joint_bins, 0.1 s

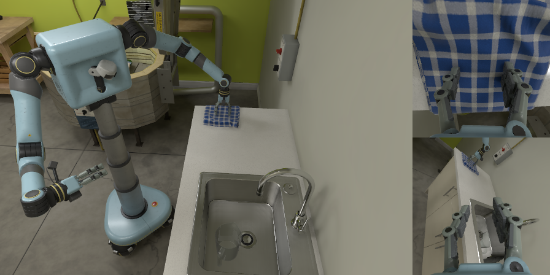R joints 31 23 73 101 -111 48, 474 -208 1243, -19 95 -25, 55 32 77, 41. L joints -23 60 63 83 -56 99, 215 661 922, 7 -11 -99, -74 -67 2, 70. Torso joints 696. Camera 1243 -340 2031, -56 47 -68, 65 76 -1

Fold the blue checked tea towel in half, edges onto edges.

128 128 128 128 128 128 100 128 128 128 128 128 128 172 128
